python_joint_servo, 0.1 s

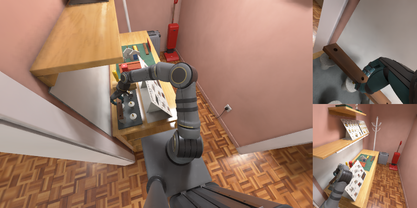R joints 17 48 56 96 -6 37 -64, 438 286 123, 0 -1 -100, -2 100 0, 27, tips 13 19 105, 18 58 105, 4 59 105. Torso joints 577. Base. Head -15 58. Camera 7 141 715, 51 -14 -85, -26 -97 0
arm.servo_j([0.296, 0.830, 0.975, 1.680, -0.111, 0.641, -1.113])
arm.gripper.move(0.027)
arm.move_thumb(0.013, 0.019, 0.105)
arm.move_index(0.018, 0.058, 0.105)
arm.move_middle(0.004, 0.059, 0.105)
torso.move(0.577)
base.move(0.000, 0.000, 0.000)
head.move(-0.261, 1.011)

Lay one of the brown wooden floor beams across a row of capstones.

arm.servo_j([0.294, 0.837, 0.971, 1.682, -0.114, 0.634, -1.117])
arm.gripper.move(0.012)
arm.move_thumb(0.014, 0.034, 0.101)
arm.move_index(0.017, 0.048, 0.103)
arm.move_middle(0.003, 0.053, 0.103)
base.move(0.000, 0.000, -0.001)
